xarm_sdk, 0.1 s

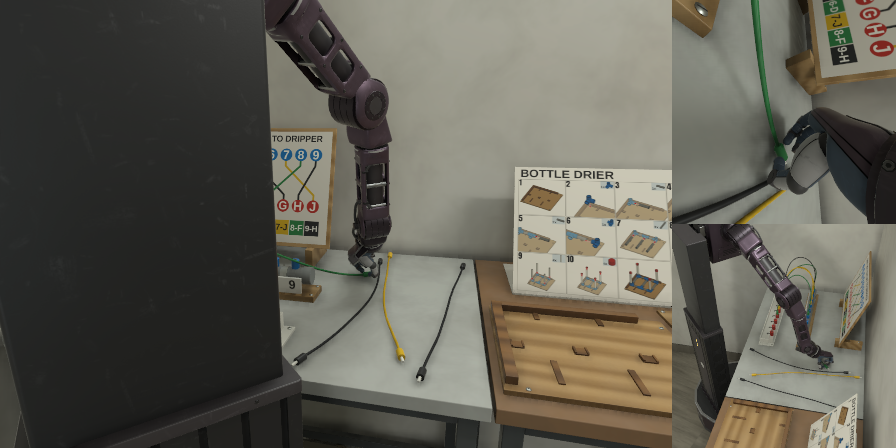R 295 -529 7, 4 -43 -90, 100 10 -1, 11, tips 15 23 90, 14 56 92, 5 36 62, -9 34 55, -18 33 50. Base. Camera -544 36 420, 84 -47 -27, -50 -87 -1
arm.set_servo_cartesian([294.6, -528.7, 6.7, -179.5, 25.6, 95.8])
arm.set_gripper_position(116)
arm.move_thumb(14.8, 22.6, 90.3)
arm.move_index(14.5, 56.1, 91.8)
arm.move_middle(5.0, 36.3, 62.4)
arm.move_ring(-8.5, 34.2, 55.4)
arm.move_little(-17.6, 33.1, 49.8)
base.move(0.0, 0.0, 0.0)

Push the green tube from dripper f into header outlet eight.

arm.set_servo_cartesian([294.5, -528.6, 1.8, -179.6, 25.7, 95.8])
arm.set_gripper_position(120)
arm.move_thumb(14.7, 22.5, 90.3)
arm.move_index(14.5, 55.9, 91.8)
arm.move_middle(4.7, 36.2, 61.9)
arm.move_ring(-8.6, 34.2, 55.4)
arm.move_little(-17.3, 33.1, 49.8)
base.move(0.1, -0.1, 0.0)
